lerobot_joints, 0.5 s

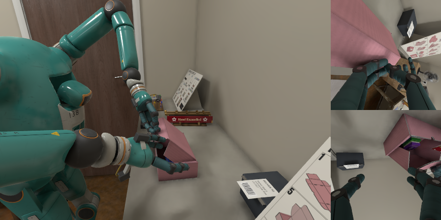R joints 35 89 -51 128 3 -18 -2, 475 -243 153, 76 48 -43, -47 87 14, 96, tips 0 -57 146, 12 56 147, -12 56 147. L joints 135 25 -135 115 -20 -20 -23, 438 -97 164, 36 -62 -70, 35 -60 72, 0, tips 0 4 144, 12 -3 146, -12 -4 146. Torso joints 481. Base. Camera 430 -647 425, 8 94 -33, 100 -9 -2
{"right_j1.pos": 35.0, "right_j2.pos": 89.1, "right_j3.pos": -51.4, "right_j4.pos": 128.0, "right_j5.pos": 2.6, "right_j6.pos": -18.0, "right_j7.pos": -2.4, "right_grip.pos": 76, "right_thumb_x.pos": 0.0, "right_thumb_y.pos": -57.0, "right_thumb_z.pos": 145.9, "right_index_x.pos": 11.5, "right_index_y.pos": 56.0, "right_index_z.pos": 147.0, "right_middle_x.pos": -11.5, "right_middle_y.pos": 55.8, "right_middle_z.pos": 146.7, "left_j1.pos": 135.3, "left_j2.pos": 25.3, "left_j3.pos": -135.5, "left_j4.pos": 114.6, "left_j5.pos": -20.1, "left_j6.pos": -20.4, "left_j7.pos": -22.6, "left_grip.pos": 0, "left_thumb_x.pos": 0.0, "left_thumb_y.pos": 4.4, "left_thumb_z.pos": 144.4, "left_index_x.pos": 11.5, "left_index_y.pos": -3.4, "left_index_z.pos": 145.6, "left_middle_x.pos": -11.5, "left_middle_y.pos": -4.0, "left_middle_z.pos": 146.2, "t1.pos": 481.5, "forward.pos": 0.0, "left.pos": 0.0, "turn_left.pos": 0.0}

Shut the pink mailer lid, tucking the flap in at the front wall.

{"right_j1.pos": 77.3, "right_j2.pos": 92.8, "right_j3.pos": -88.0, "right_j4.pos": 122.8, "right_j5.pos": 56.2, "right_j6.pos": -12.8, "right_j7.pos": -40.6, "right_grip.pos": 76, "right_thumb_x.pos": 0.0, "right_thumb_y.pos": -57.2, "right_thumb_z.pos": 145.9, "right_index_x.pos": 11.5, "right_index_y.pos": 56.4, "right_index_z.pos": 146.9, "right_middle_x.pos": -11.5, "right_middle_y.pos": 56.2, "right_middle_z.pos": 146.7, "left_j1.pos": 135.3, "left_j2.pos": 25.4, "left_j3.pos": -135.4, "left_j4.pos": 114.6, "left_j5.pos": -20.2, "left_j6.pos": -20.4, "left_j7.pos": -22.6, "left_grip.pos": 0, "left_thumb_x.pos": 0.0, "left_thumb_y.pos": 4.1, "left_thumb_z.pos": 143.8, "left_index_x.pos": 11.5, "left_index_y.pos": -2.7, "left_index_z.pos": 145.3, "left_middle_x.pos": -11.5, "left_middle_y.pos": -2.9, "left_middle_z.pos": 145.8, "t1.pos": 481.5, "forward.pos": 0.0, "left.pos": -0.1, "turn_left.pos": 0.0}
